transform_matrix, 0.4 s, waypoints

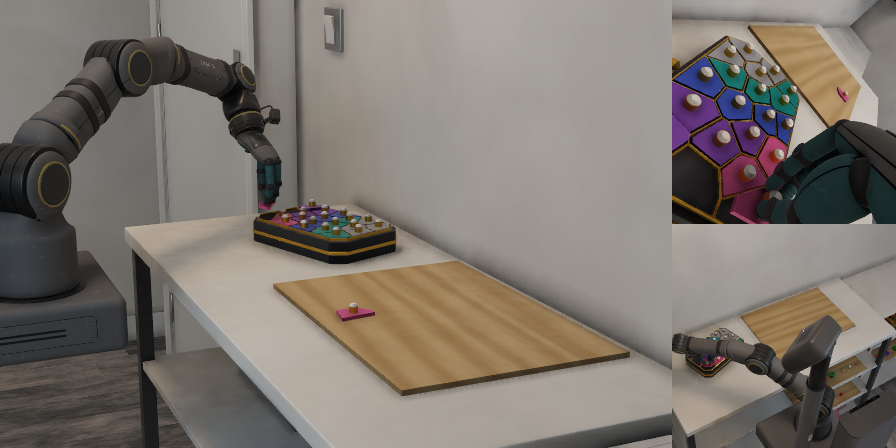R 499 230 79, 0 1 -100, 11 -99 -1, 6, tips 12 30 105, 17 49 105, 4 49 106. Base. Camera -118 -1612 513, 36 90 -24, 93 -38 -1
matrix: 0.994 0.113 0.001 0.499 0.113 -0.994 0.006 0.230 0.002 -0.006 -1.000 0.079; gripper: 0.006; thumb: 0.012 0.030 0.105; index: 0.017 0.049 0.105; middle: 0.004 0.049 0.106
base: 0.000 0.000 0.000

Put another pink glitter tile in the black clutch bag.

matrix: 0.995 0.101 0.001 0.499 0.101 -0.995 0.005 0.229 0.002 -0.005 -1.000 0.065; gripper: 0.000; thumb: 0.013 0.037 0.102; index: 0.017 0.045 0.104; middle: 0.003 0.046 0.104
